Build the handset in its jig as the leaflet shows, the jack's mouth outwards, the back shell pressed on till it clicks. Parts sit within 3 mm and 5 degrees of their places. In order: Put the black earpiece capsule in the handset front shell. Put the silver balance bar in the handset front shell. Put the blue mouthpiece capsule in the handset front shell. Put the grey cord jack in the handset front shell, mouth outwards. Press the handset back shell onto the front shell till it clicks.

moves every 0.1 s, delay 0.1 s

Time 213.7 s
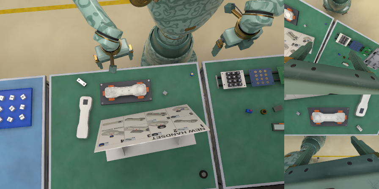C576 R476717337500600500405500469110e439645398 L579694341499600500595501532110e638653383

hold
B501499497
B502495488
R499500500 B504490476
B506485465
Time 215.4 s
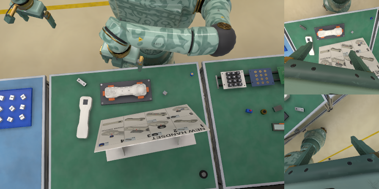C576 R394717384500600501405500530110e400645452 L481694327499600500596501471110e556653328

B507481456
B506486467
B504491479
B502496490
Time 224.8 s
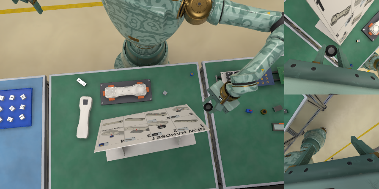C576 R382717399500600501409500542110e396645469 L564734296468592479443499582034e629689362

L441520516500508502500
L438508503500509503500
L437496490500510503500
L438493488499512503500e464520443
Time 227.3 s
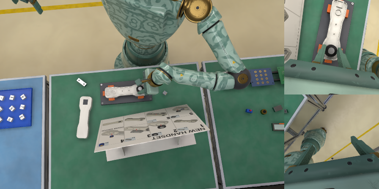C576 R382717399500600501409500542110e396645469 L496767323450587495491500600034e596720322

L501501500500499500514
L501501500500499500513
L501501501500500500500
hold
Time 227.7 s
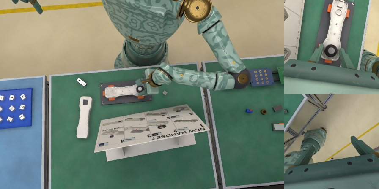C576 R382717399500600501409500542110e396645469 L497767323450587495490500600047e596720322

L500498500
L500493500
L500486500
L499479500501498499500
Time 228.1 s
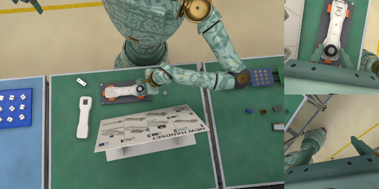C576 R382717399500600501409500542110e396645469 L497766323450587495491500600047e596719322

L496476500502495498526
L484483502502492497500
L469493504503490496500
L455500505503487495500
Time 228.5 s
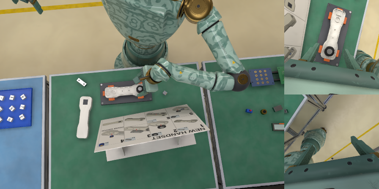C576 R382717399500600501409500542110e396645469 L494758324453588494484498599073e591716317

L446504507504484494500
L442506508504482494500
L441507508503480494500
L442507507502479494500
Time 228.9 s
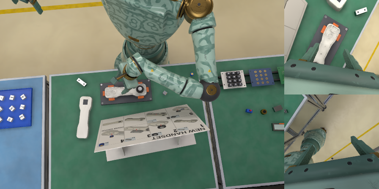C576 R382717399500600501409500542110e396645468 L472759327463592490462495592073e560717308

L442506508502479495500
L442506508501479495500
L443506508501481496500
L448505507500484497500
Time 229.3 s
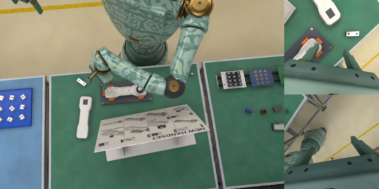C576 R382717399500600501409499542110e396645468 L447762330476596483434497575073e527713312

L456505506500488498500
L468503504500492499500
L481502503500496500500
L491501501499498501500
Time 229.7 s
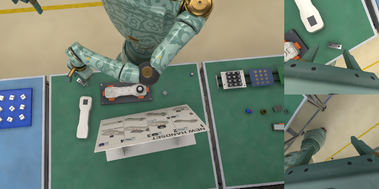C576 R381717399500600501409500542110e396645468 L428765333485597480421500562073e506711324

hold
L500499500500500501500
hold
L500500500
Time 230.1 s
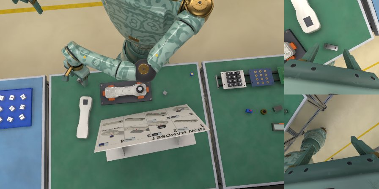C576 R382717399500600501409500542110e396645469 L425765334485597479420500560073e503711326

L500503500
L501506500
L501511499
L501515499
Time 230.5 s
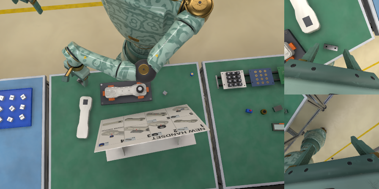C576 R381717399500600501409500542110e396645469 L425766334484597479420500560073e504712326

L500516500
L500514501
L501512501
L501510500
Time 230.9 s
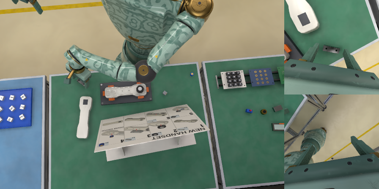C576 R381717399500600501409500542110e396645469 L425773333484597479420500560073e504716327

hold
L500501500
hold
hold
L501500500500500500460
